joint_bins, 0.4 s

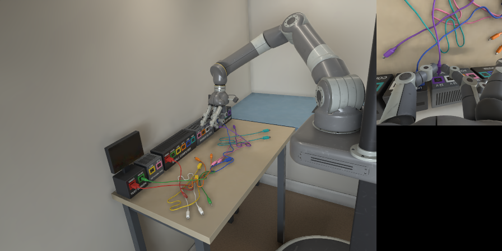R joints 53 59 54 89 -57 69 -104, 641 -125 69, -1 22 -97, -7 97 22, 5, tips 0 -15 175, 30 126 155, 0 13 177, -30 118 162. Torso joints 745. Base. Camera -143 940 653, 63 -67 -40, -76 -64 -13

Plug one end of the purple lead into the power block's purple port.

122 132 126 117 128 133 124 0 128 128 128 128 128 128 128 128 128 128 128 128 128 128 128 128
